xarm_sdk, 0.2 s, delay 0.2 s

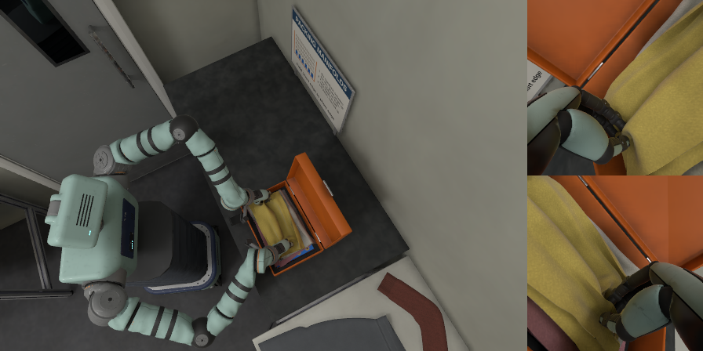R 624 -98 62, 2 1 -100, 92 40 2, 6, tips 13 32 102, 17 50 104, 3 51 104. L 569 93 61, 0 0 -100, -93 -36 0, 5, tips 12 -34 102, 19 -51 105, 3 -52 105. Base. Camera 627 -246 1319, -3 33 -94, 99 -10 -7
right.set_servo_cartesian([623.6, -98.3, 61.5, 178.9, 0.0, 113.3])
right.set_gripper_position(65)
right.move_thumb(12.8, 31.8, 102.4)
right.move_index(16.9, 49.9, 104.3)
right.move_middle(3.4, 51.3, 104.2)
left.set_servo_cartesian([569.1, 92.8, 60.7, 180.0, 0.1, -68.6])
left.set_gripper_position(55)
left.move_thumb(12.1, -33.6, 102.3)
left.move_index(18.9, -50.6, 104.6)
left.move_middle(3.5, -52.4, 104.7)
base.move(0.0, 0.0, 0.0)

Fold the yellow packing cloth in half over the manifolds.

right.set_servo_cartesian([623.8, -98.4, 61.6, 178.9, 0.0, 113.3])
right.set_gripper_position(334)
right.move_thumb(12.6, 16.9, 104.6)
right.move_index(17.8, 61.5, 105.0)
right.move_middle(3.5, 61.4, 105.7)
left.set_servo_cartesian([569.5, 92.8, 61.0, 180.0, 0.1, -68.6])
left.set_gripper_position(325)
left.move_thumb(12.5, -17.0, 104.2)
left.move_index(17.7, -60.9, 105.1)
left.move_middle(3.7, -60.9, 104.9)
base.move(0.0, -0.1, 0.0)
